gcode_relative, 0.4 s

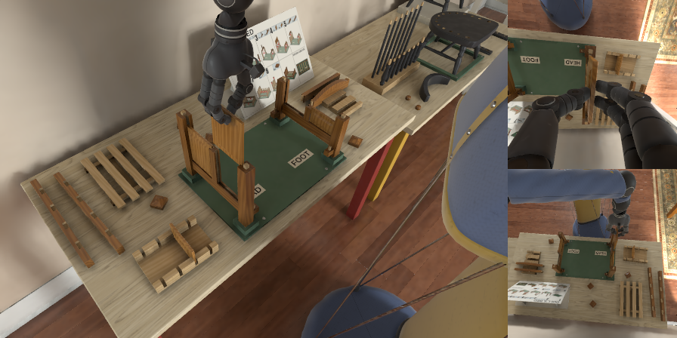R 617 2 1173, 6 6 -100, 37 93 8, 2, tips 0 -13 176, 15 11 177, -15 11 178. Base. Camera 317 528 1694, 26 -59 -77, -91 -42 2

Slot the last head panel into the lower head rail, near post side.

G91 G1 X-1.0 Y-0.4 Z-10.6 A0.0 B0.0 C0.0 S0.0
